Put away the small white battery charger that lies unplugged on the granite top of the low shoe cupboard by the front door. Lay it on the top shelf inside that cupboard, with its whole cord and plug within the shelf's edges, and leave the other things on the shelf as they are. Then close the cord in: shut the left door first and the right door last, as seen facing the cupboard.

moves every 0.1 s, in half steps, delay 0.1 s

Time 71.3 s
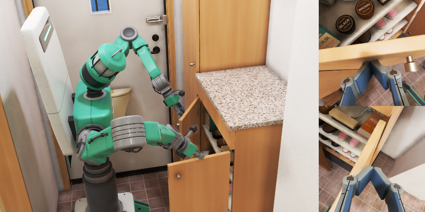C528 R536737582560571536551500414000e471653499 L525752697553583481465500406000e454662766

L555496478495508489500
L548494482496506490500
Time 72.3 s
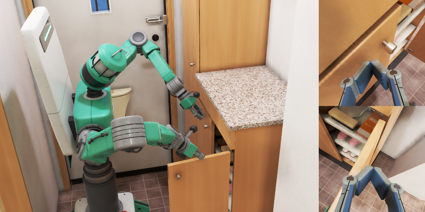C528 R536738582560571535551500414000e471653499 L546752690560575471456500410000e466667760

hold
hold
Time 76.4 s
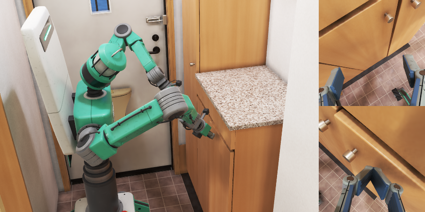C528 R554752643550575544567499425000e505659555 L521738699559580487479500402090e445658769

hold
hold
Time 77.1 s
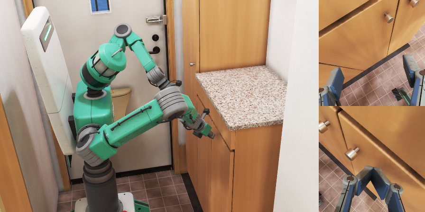C528 R554752643550574544567500425000e505659555 L521738699559580487479500402090e445658769

hold
hold
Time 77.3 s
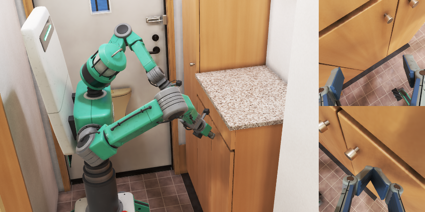C528 R554752642550574544567500425000e505659555 L521738699559580487479500402090e445658769

R474490488
R447484479500502500534
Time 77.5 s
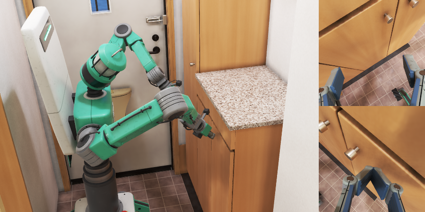C528 R554752642550574544567500425000e505659555 L521738699559580487479500402090e445658769

R433474468498506501500
R434468459496510505540 L498496497
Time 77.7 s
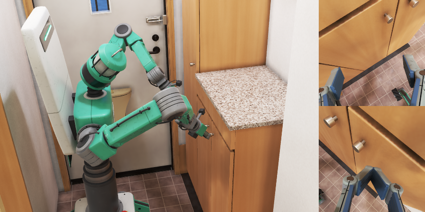C528 R547750640550575544566500425000e504657552 L521738699559580487478500402090e445658769

R443460453494514506540
R452456450494518506540
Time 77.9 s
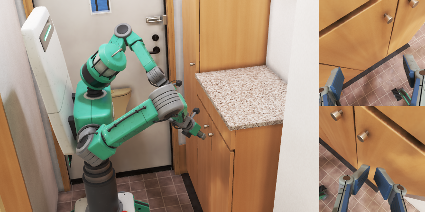C528 R541747636551576541564500423011e501653548 L521738699559580487478500402090e445658769

R466460453495518508540
R479466459495516508539
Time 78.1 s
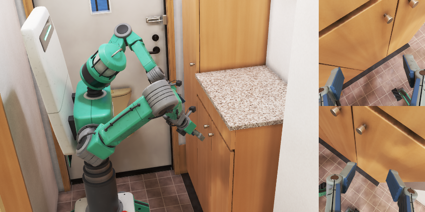C528 R535741630552578536557500418055e496648546 L521738699559580487479500402090e445658769

R490478476
hold
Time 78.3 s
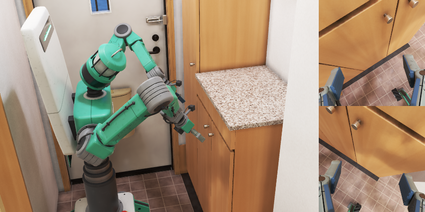C528 R533738626552580532553500415090e492643544 L521738699559580487479500402090e446658769

hold
hold
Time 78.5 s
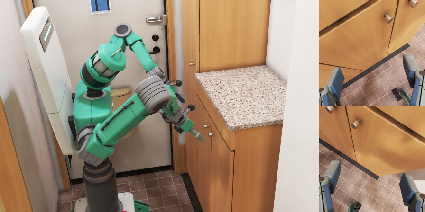C528 R533738626551580532553500415090e491642543 L521738699559580487479500402090e446658769

R499498498
hold
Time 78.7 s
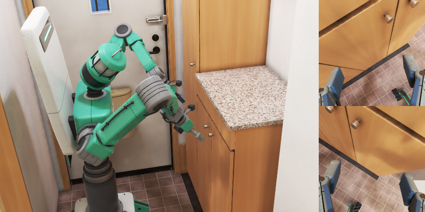C528 R533738626551580531553500415090e491642544 L521738699559580487479500402090e446658769

hold
hold
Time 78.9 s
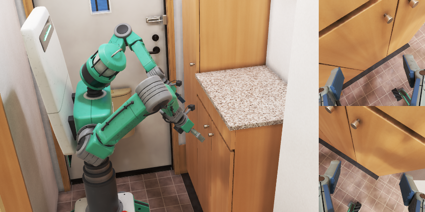C528 R533738626551580531553500415090e491642544 L521738699559580487479500402090e446658769

hold
hold
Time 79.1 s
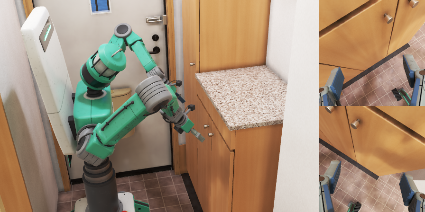C528 R533738626551580531553500415090e491642544 L521738699559580487479500402090e446658769

hold
hold
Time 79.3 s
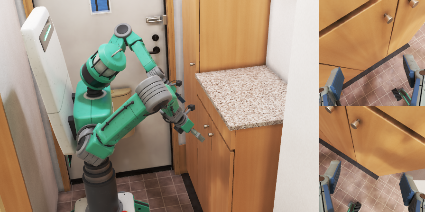C528 R533738626551580531553500415090e491642544 L521738699559580487479500402090e446658769

done
